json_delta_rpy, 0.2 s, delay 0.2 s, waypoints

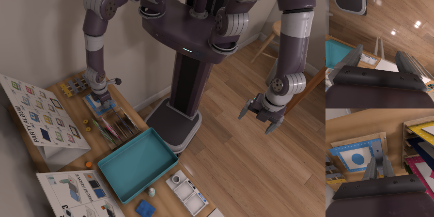R 470 -176 878, -1 0 -100, 29 96 0, 21. L 302 453 1110, 0 0 -100, 0 100 0, 94. Base. Camera 828 361 1765, -48 -27 -83, -56 82 6

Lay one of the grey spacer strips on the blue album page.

{"right": {"position": {"x": 1.1, "y": -1.6, "z": -8.0}, "grip": 0.00}, "left": {"position": {"x": 0.5, "y": -0.7, "z": 0.3}, "rotation": {"roll": 0.1, "pitch": -0.1, "yaw": 0.0}}, "base": {"forward": 0.3, "left": -0.1, "turn_left": 0.0}}
